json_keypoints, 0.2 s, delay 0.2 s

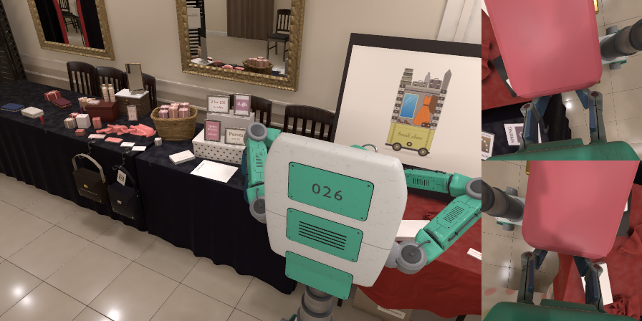R 402 -106 267, 0 28 -96, 100 0 0, 45. L 403 100 268, 0 -27 -96, -100 0 0, 44. Base. Camera -1057 -187 1345, 75 41 -52, 47 -88 -1
{"right": {"points": [401.5, -139.3, 382.1, 369.5, -106.0, 266.8, 434.0, -106.2, 266.8]}, "left": {"points": [403.0, 131.9, 383.3, 371.0, 100.1, 267.6, 435.1, 100.0, 267.6]}, "base": [0.0, 0.0, 0.000]}

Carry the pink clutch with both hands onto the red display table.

{"right": {"points": [400.5, -135.7, 383.2, 368.7, -102.2, 267.9, 432.9, -101.9, 268.2]}, "left": {"points": [402.5, 131.0, 384.4, 370.9, 97.8, 269.0, 434.7, 97.8, 269.1]}, "base": [-0.2, -6.7, 0.000]}
